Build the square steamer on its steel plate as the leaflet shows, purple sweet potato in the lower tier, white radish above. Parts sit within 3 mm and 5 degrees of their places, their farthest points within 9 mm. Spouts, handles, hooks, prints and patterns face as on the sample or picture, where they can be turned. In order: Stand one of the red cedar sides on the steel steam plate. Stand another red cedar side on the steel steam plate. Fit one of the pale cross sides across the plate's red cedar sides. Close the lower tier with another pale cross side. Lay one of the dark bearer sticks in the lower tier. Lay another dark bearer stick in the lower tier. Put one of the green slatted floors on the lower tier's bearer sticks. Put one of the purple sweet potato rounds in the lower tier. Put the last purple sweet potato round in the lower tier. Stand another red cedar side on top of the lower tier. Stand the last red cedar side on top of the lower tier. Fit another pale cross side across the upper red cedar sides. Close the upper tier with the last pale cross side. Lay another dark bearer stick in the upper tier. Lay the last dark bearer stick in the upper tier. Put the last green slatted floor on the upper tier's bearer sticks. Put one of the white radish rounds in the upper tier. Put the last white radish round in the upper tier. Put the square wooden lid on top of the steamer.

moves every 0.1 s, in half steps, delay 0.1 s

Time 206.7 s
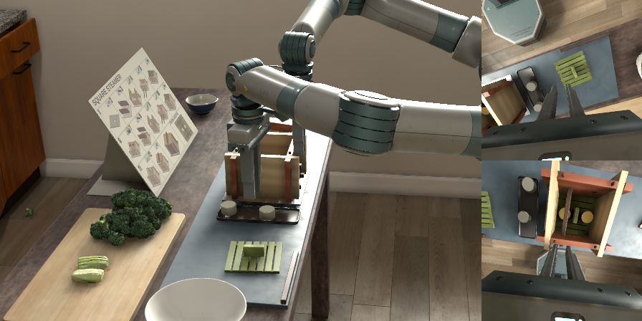C525 R524701696500600500520500598020e567622771 L496701635500600500456500410023e547631566

R499458615 L527522489500546500500e508512481
R500480633 L527522492500546500500e507512483
R498494639 L527522489500546500500
R499498637 L528522487500546500500
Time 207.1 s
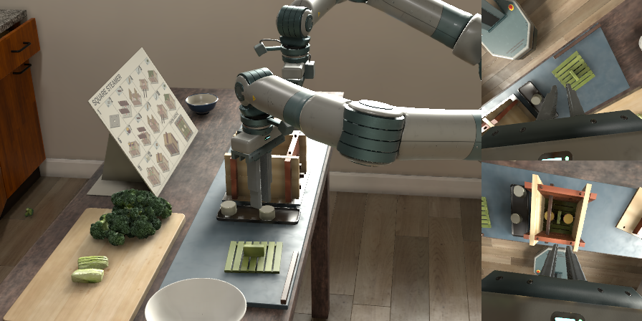C525 R524693715500600500521500598020e575620786 L500705633500600500433500426023e549634562

R499500637 L527522485500544500500
R499500637 L527522485500544500500
R498500639 L528522487500544500500
R498500639e551520568 L527522489500546500500
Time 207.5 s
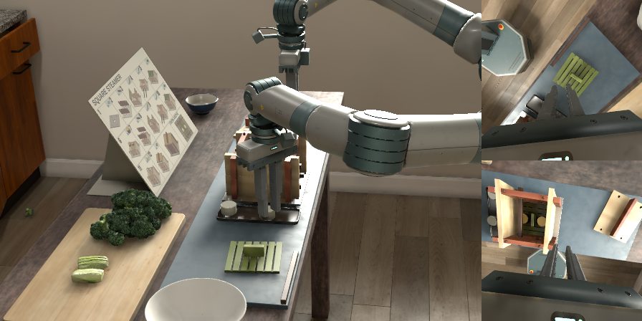C525 R523693739500600500521500598020e584624802 L505710630500600500416500446023e550637557

R496498638e552516562 L527524489500546500500
R498498636502500501500 L526524486500544500500
R498498629 L527524485500544500500
R499502615 L526522486500544500500
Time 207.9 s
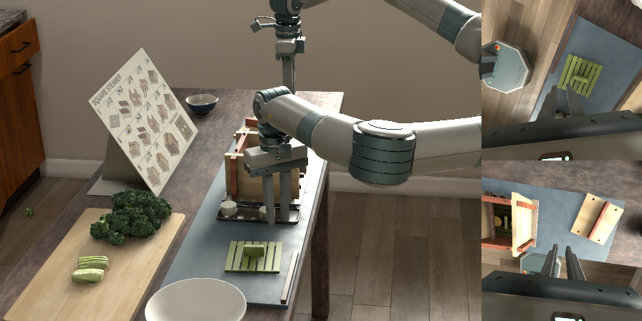C525 R522693763500600500521500598020e594627813 L509714628500600500404500471023e552641554

R502516583 L528524487500546500500e508514484
R502528550 L526526486500546500500e509510487
R501524520 L526528486500546500500e507516486
R500512507 L526532486500544500500e506520487
